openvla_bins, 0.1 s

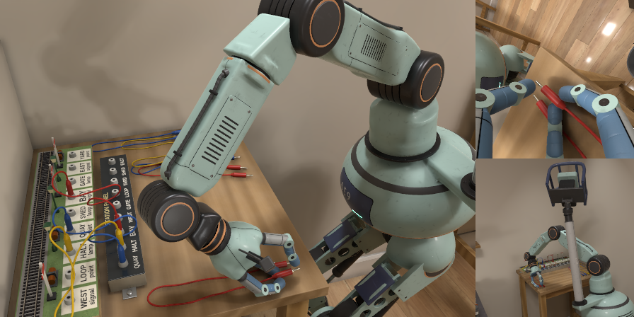R 70 199 773, 68 50 54, -69 69 23, 26, tips 0 -34 146, 13 7 147, -12 7 147. Base. Camera 612, 0 -83 -55

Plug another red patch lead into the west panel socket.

128 128 128 128 128 128 41 128 132 128 128 128 128 128 128 128 128 128 128
